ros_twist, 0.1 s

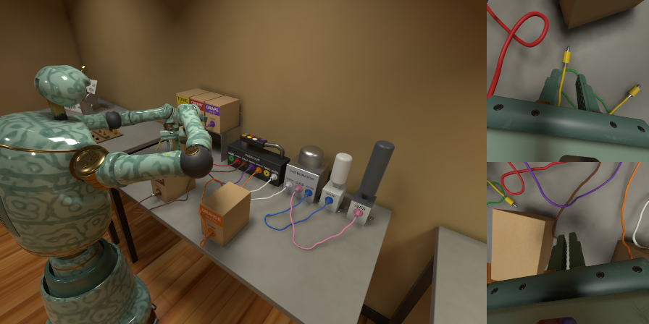R 489 -263 219, 27 10 -96, 41 -91 2, 6. L 551 -8 109, -19 -29 -94, -85 53 1, 28. Base. Camera -141 -947 732, 70 49 -51, 60 -80 4

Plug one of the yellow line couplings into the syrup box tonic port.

right_twist: {linear: {x: 0.000, y: 0.000, z: 0.000}, angular: {x: 0.00, y: 0.00, z: 0.00}}
right_gripper: {position: 0.008}
left_twist: {linear: {x: -0.002, y: 0.000, z: -0.024}, angular: {x: -0.09, y: 0.04, z: 0.04}}
left_gripper: {position: 0.028}
cmd_vel: {linear: {x: 0.000, y: 0.000}, angular: {z: 0.00}}
